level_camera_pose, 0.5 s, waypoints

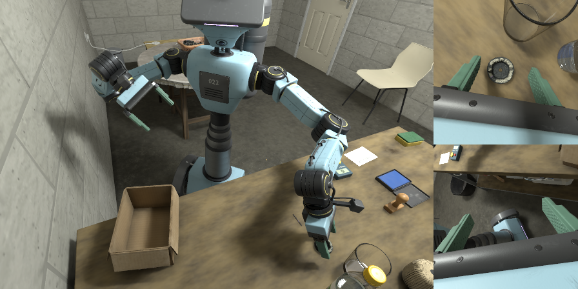R -179 414 613, 71 68 -19, -56 38 -73, 110. L 338 601 286, 42 87 -27, -54 0 -84, 77. Camera 648, 2 66 75, 100 -4 0
R455604403571568481444538427110 L584650322542587473446500416077

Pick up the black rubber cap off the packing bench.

L585655322541587472444500417068
